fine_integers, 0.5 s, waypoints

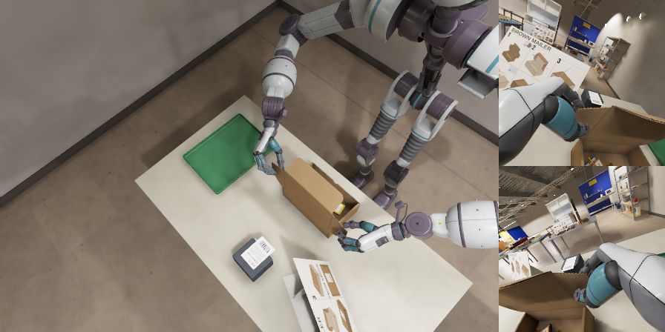R 652 -170 971, 16 81 -56, 98 -19 0, 14, tips 22 40 153, 29 73 155, 6 75 155. L 652 183 977, 14 -81 -57, -99 -16 -1, 17, tips 22 -40 153, 30 -77 154, 5 -77 154. Base. Camera 1093 352 2291, -25 -41 -88, -74 67 -10
65165,-16954,97055,-18065,-14945,-9670,1411,2173,3957,15313,2934,7341,15493,567,7474,15458,65229,18340,97683,17934,-15272,9448,1696,2150,-4004,15336,3011,-7733,15430,540,-7748,15420,0,0,0

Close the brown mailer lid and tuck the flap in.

64882,-15993,97187,-20317,-12810,-10930,42,2085,4701,15316,3013,6445,15510,566,6639,15472,64883,17431,97722,20251,-13118,10599,497,2164,-4896,15341,3010,-6974,15437,538,-7708,15434,5,5,0
